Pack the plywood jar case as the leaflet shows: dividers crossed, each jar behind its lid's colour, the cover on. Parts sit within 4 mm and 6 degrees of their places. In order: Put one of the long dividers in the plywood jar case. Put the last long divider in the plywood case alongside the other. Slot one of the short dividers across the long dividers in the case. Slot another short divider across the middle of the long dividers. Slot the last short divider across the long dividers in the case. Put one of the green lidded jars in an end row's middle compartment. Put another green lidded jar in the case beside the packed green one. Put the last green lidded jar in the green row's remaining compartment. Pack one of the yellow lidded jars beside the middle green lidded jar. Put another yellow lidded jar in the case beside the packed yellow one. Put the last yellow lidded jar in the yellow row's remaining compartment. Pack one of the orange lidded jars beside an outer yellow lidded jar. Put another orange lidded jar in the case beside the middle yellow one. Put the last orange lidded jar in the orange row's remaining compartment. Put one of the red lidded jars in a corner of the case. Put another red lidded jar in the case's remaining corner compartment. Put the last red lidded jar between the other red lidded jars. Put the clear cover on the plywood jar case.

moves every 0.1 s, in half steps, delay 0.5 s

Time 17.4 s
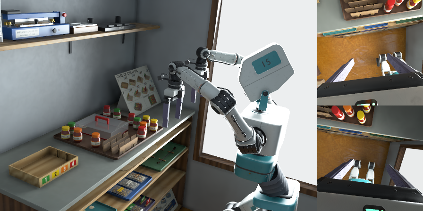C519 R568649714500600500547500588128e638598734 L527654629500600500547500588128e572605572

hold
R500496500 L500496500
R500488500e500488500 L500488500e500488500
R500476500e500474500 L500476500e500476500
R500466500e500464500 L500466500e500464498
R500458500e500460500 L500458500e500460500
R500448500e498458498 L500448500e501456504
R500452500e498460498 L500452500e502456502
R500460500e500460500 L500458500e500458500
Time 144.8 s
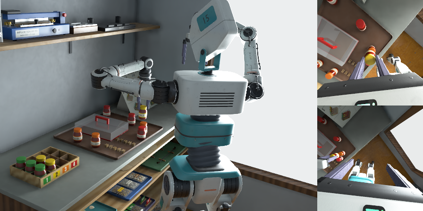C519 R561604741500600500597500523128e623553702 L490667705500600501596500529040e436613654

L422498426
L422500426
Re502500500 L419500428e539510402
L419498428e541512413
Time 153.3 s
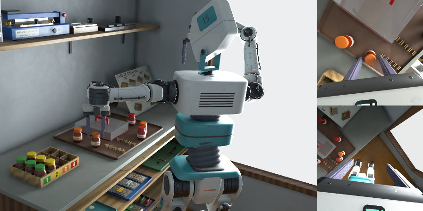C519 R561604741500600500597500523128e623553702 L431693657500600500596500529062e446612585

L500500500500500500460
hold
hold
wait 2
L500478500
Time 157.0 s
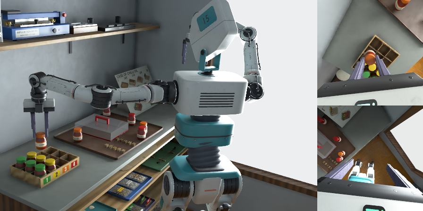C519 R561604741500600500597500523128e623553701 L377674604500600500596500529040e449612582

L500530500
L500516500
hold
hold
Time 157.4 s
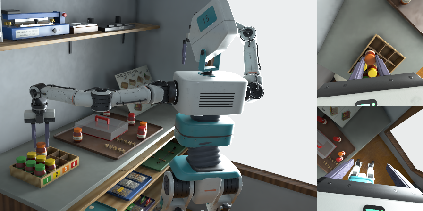C519 R561604741500600500597500523128e623553702 L378687604500600500596500529040e449615581

hold
L500502500500500500522
hold
hold
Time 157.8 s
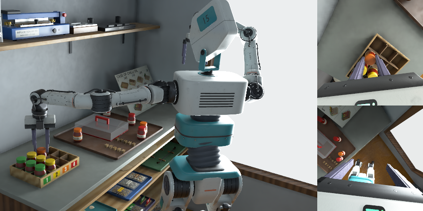C519 R562604741500600500597500523128e623553701 L378692604500600500596500529040e449617581

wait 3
L500488500
L500468500
L503448507
L508434520
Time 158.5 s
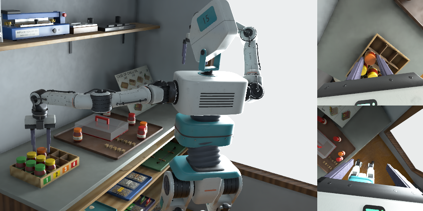C519 R561604741500600500597500523128e623553701 L378692604500600500596500529061e449617581

L520444543e498494500
L530472570
L537492587
L538500592
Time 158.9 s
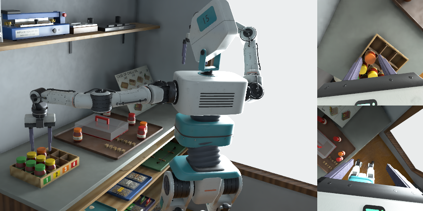C519 R561604741500600500597500523128e623553701 L377690605500600500596500529062e449616581

L540500592
L540500592
L538500590
L538502590
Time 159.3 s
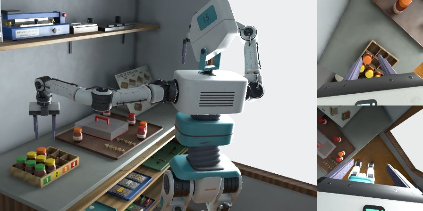C519 R561604741500600500597500523128e624552702 L381678614499600500596501529062e449614581

L540502592
L540500592e474508544
L538500590
L535502585
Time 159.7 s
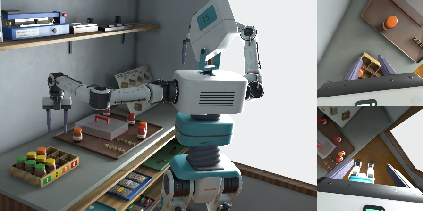C519 R561604741500600500597500523128e624552702 L390678634499600499596501529062e447614584

L529510567
L518524543
L508524520
L503512507
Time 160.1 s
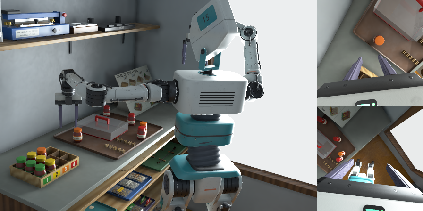C519 R561604741500600500597500523128e623553702 L399678654499600499596501529062e442614592

hold
hold
L500522498
L502544498
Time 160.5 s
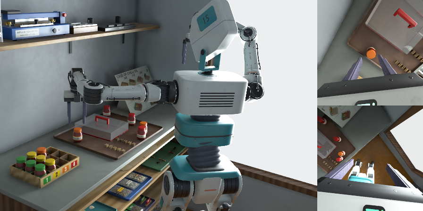C519 R561604741500600500597500523128e623553702 L405681668499600499596501529062e437615601

L500548498
L500538500
L500520500
L500506500
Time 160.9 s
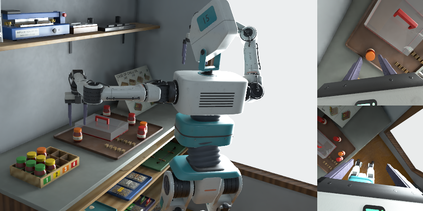C519 R561604741500600500597500523128e623553702 L405682669500600500596500529062e437615601

hold
L500500500500500500460
L500500500500500500460
L500500500500500500460
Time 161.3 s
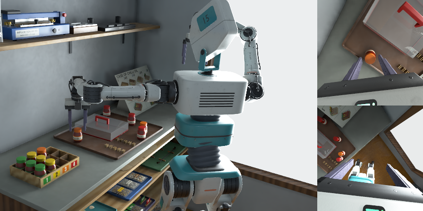C519 R561604741500600500597500523128e623553702 L405692669500600500596500529062e437615602

L500500500500500500460
L500500500500500500490
L500500500500500500490
L500500500500500500490
hold
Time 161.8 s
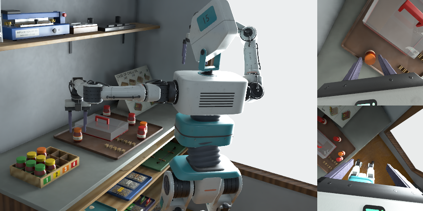C519 R561604741500600500597500523128e623553702 L405692669500600500596500529052e437615602

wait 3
L500478500
L500454500
L500430500
L501414496
L496410481e502504490
L490420459e508506481
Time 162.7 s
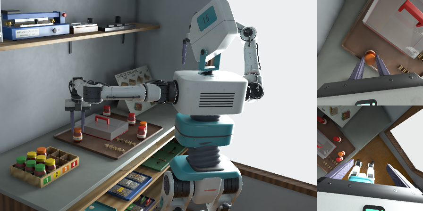C519 R561604741500600500597500523128e623553702 L405692669500600500596500529040e437615602

L486448432e516502464
L480476412e525500448
L477492403e533502440
L478498401
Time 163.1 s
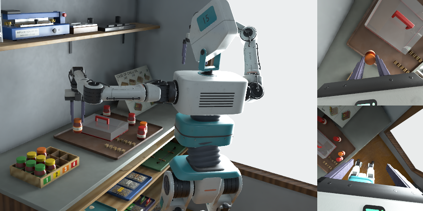C519 R561604741500600500597500523128e623553702 L405676668499600500596501529040e438614601

L480500402e535490448
L479500404e537478453
L477498403e536486456
L477498403
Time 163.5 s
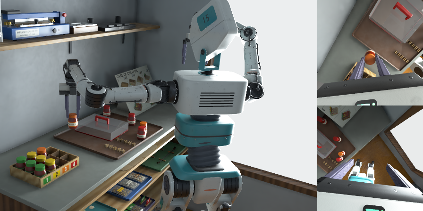C519 R561604741500600500597500523128e623553702 L401666652500600500596500529040e441615593

L477500403
L478500401
L479500406
L481504414
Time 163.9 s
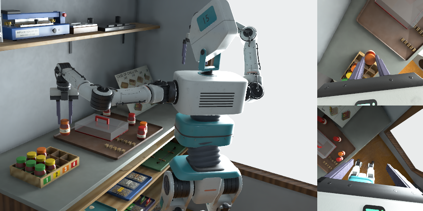C519 R561604741500600500597500523128e623553702 L397666634500600500596500529040e449613581

L487516438
L493524466
L497516487
hold
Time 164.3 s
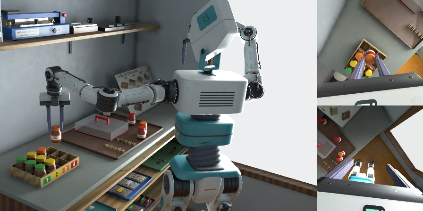C519 R561604741500600500597500523128e624552702 L392666610500600501596500529040e456612574

L500500500
hold
L500502502
L502520502
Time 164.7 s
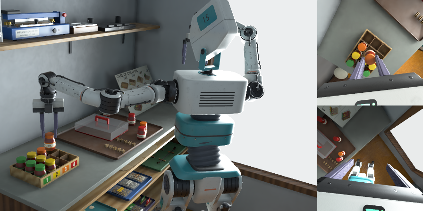C519 R561604741500600500597500523128e624552702 L389670598500600500596500529040e459613571

L504542501
L502556498
L500558498
L500556500e500524500
L500554500
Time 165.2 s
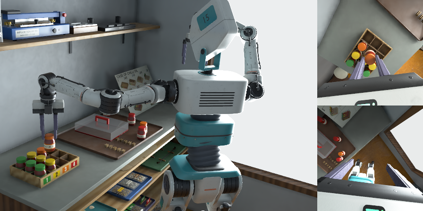C519 R561604741500600500597500523128e624552702 L389671598500600500596500529040e459613571

L500544500
L500530500
L500514500
L500504500
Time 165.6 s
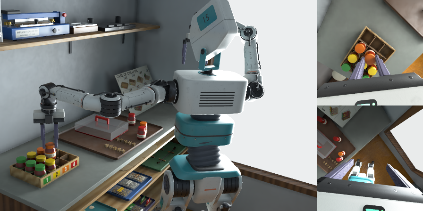C519 R561604741500600500597500523128e624552702 L390683598500600500596500529040e460616570

hold
hold
L500502500500500500522
hold
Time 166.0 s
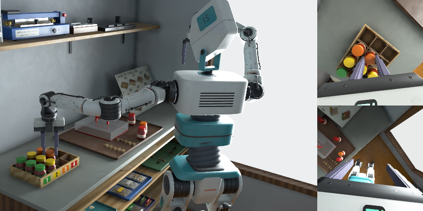C519 R561604741500600500597500523128e623553702 L390692598500600500596500529040e460620570

hold
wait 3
L500486500
L500464500
L509446508
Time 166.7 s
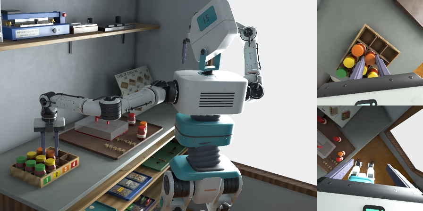C519 R561604741500600500597500523128e623553702 L390692598500600500596500529052e460620570

L524434523
L542446544
L560474564
L572496576e510506490
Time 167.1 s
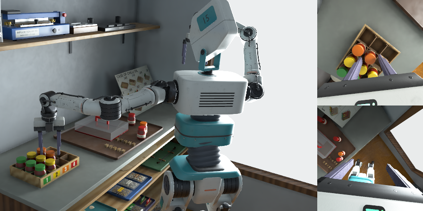C519 R561604741500600500597500523128e623553702 L390690598500600500596500529062e460620570

L575502579e507510495
L575502579e500506498
L575500579e495502505
L575500579e488502510
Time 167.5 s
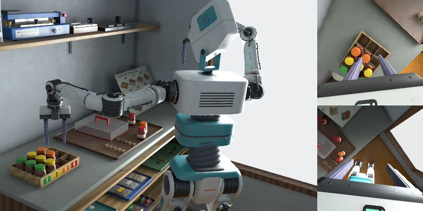C519 R561604741500600500597500523128e623553702 L396678605499600500596501529062e462616568

L573502581e480502516
L573502581e471500522
L575502579e468500528
L575500579e460502535
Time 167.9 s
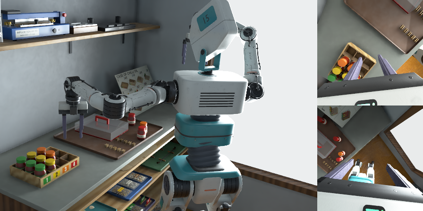C519 R561604741500600500597500523128e623553702 L412678622499600499596501529062e464617567

L573500579e454500545
L573500579e450498555
L575500579e445498566
L575500579e445500578
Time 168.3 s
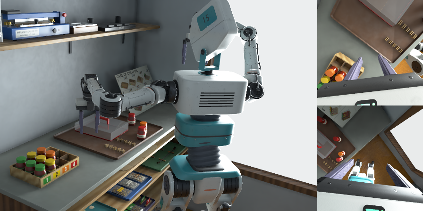C519 R561604741500600500597500523128e623553702 L429678639499600499596501529062e460616570

L573502579
L573500579
L573500579
L573500579
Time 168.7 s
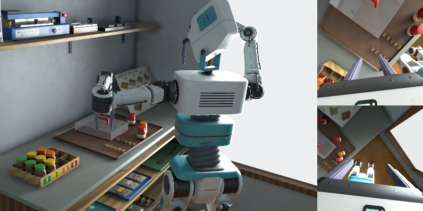C519 R561604741500600500597500523128e623553702 L445678656499600499596501529062e450616580

L573500579
L573500579
L576500577
L574500577e509498622
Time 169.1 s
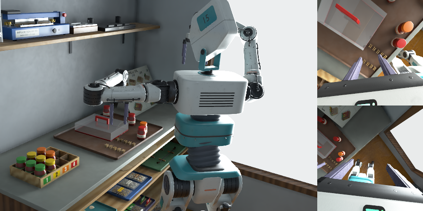C519 R561604741500600500597500523128e623553702 L461678673499600499596501529062e438616600

L570502576e519496614
L558510563e520500590
L539524539
L519524518
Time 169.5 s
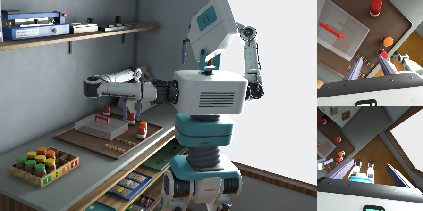C519 R561604741500600500597500523128e623553702 L477678691499600499596501529062e432616628

L505512505
hold
L500500500
hold
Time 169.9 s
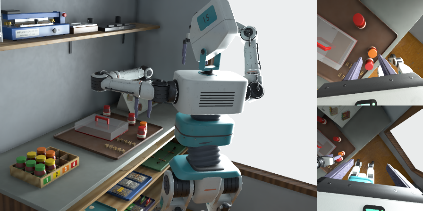C519 R562604741500600500597500523128e623552702 L491680705499600499596501529062e436616654

L500512500
L498534500
L498546502
L500542500
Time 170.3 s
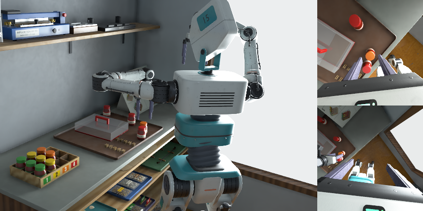C519 R561604741500600500597500523128e623553702 L492683707499600500596501529062e437618657

L500528500
L500512500
hold
hold
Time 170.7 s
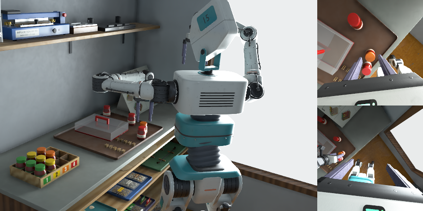C519 R561604741500600500597500523128e623553702 L492687707499600500596501529062e437619657

L500500500500500498460
L500500500500500498460
L500500500500500500460
L500500500500500500460
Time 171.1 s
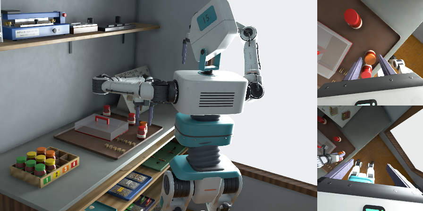C519 R561604741500600500597500523128e623553702 L492692707499600500596501529062e437621657

L500500500500500500460
hold
hold
hold
hold
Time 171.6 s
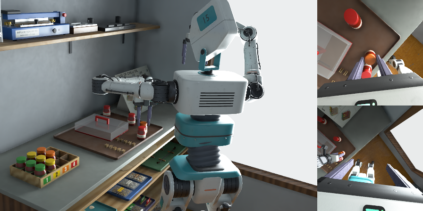C519 R561604741500600500597500523128e623553702 L492692707500600500596500529040e437622656

hold
L500478500
L500452500
L500426500
L497408495
L482408480e494462478
L465422462
L447454442
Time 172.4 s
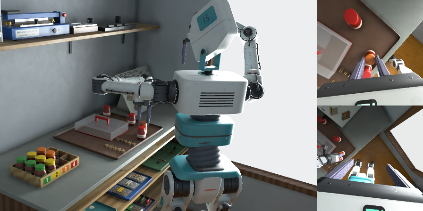C519 R561604741500600500597500523128e623553702 L492691707500600500596500529040e437621656

L436482427
L431496422
L429498422
L431500422498500502500
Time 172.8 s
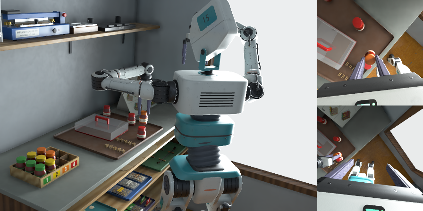C519 R561604741500600500597500523128e623553702 L491673705500600500596500529040e436614654

L431500422
L431500420
L431498420e538514387
L433498420e546518397
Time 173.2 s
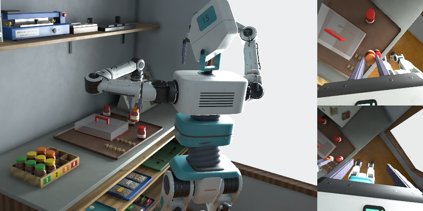C519 R561604741500600500597500523128e623553702 L480666693501600501596499529040e432614632

L435500421e552508407
Re502494500 L435500419e560486408
L436500417e567466416
L436498417e569462425
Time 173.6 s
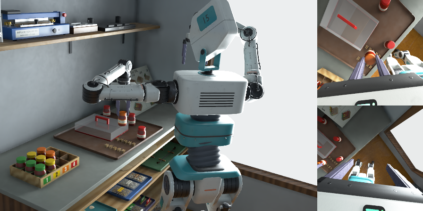C519 R561604741500600500597500523128e623553702 L462666673501600500596499529040e436616604

L434498417e561480441
L436498417e553498454
L438498417e547504461
L438500415e539506471
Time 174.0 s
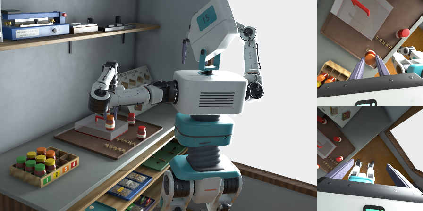C519 R561604741500600500597500523128e623553702 L450666658501600500596499529040e448617582

L440500414
L440498414
L440498414
L440500414
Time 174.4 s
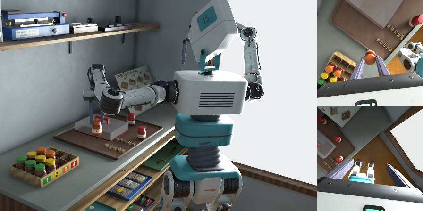C519 R561604741500600500597500523128e623553702 L435666639501600500596499529040e462612569

L440500414
L444500419e502504498
L447504423
L461516445
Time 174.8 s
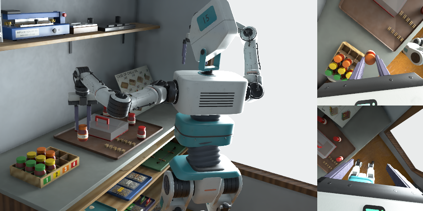C519 R561604741500600500597500523128e623553702 L420666618501600500596499529040e469613563

L478524471
L490516490
L496506499
hold
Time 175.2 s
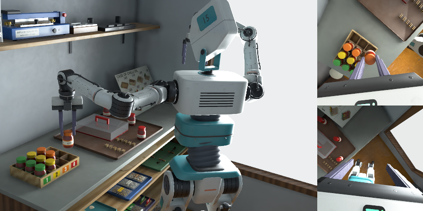C519 R561604741500600500597500523128e623553702 L408666599501600501596499529040e471613562

hold
L500520502
L500542502
L500556502
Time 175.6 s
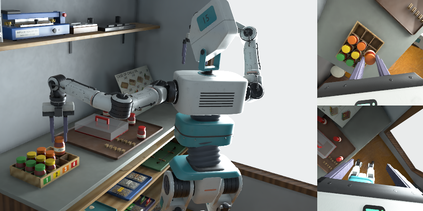C519 R561604741500600500597500523128e623553702 L402670591500600500596500529040e471614562

L502558500
L502558500
L500552500
L500542500
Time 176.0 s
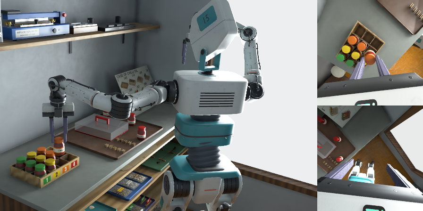C519 R561604741500600500597500523128e623553702 L402672591500600500596500529040e471614562

L500530500
L500516500
hold
hold
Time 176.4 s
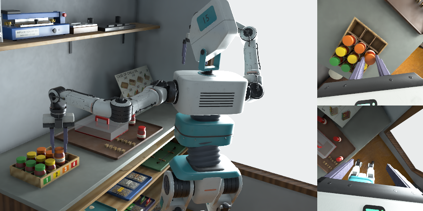C519 R561604741500600500597500523128e623553702 L402685591500600500596500529040e471619562

L500500500500500500522
hold
hold
hold
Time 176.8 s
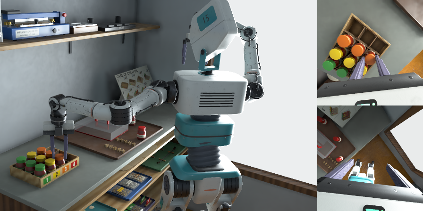C519 R561604741500600500597500523128e623553702 L402692591500600500596500529040e471621562

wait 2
L500488500e500502500
L500466500e502494498
L506446511e505486497
L519436526
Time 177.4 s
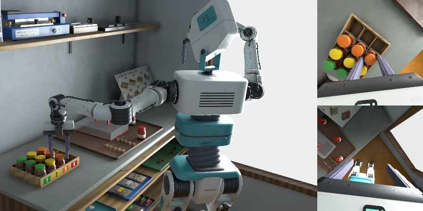C519 R561604741500600500597500523128e623553702 L402692591500600500596500529062e471621562

L533448548
L548474571
L558494584
L559502588
